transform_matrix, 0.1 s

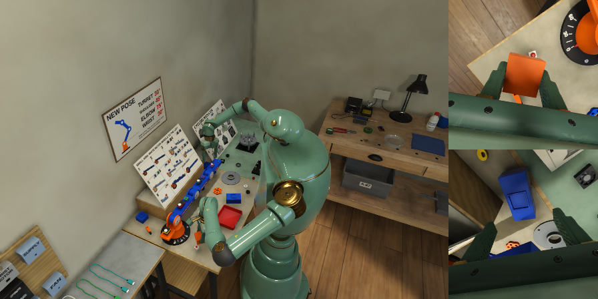R 401 -492 113, 0 22 -98, -76 -63 -15, 86. L 417 138 130, 23 8 -97, 33 -94 0, 47. Base. Camera 286 1020 1354, 1 -79 -62, -100 -1 -1
right matrix: 0.649 -0.761 0.004 0.401 -0.743 -0.632 0.221 -0.492 -0.165 -0.146 -0.975 0.113; gripper: 0.086
left matrix: 0.916 0.332 0.228 0.417 0.322 -0.943 0.081 0.138 0.242 -0.001 -0.970 0.130; gripper: 0.047
base: 0.000 0.000 0.000

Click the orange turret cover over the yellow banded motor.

right matrix: 0.649 -0.761 0.005 0.401 -0.743 -0.632 0.221 -0.492 -0.165 -0.147 -0.975 0.113
left matrix: 0.822 0.535 0.195 0.454 0.519 -0.845 0.130 0.121 0.234 -0.006 -0.972 0.173; gripper: 0.037
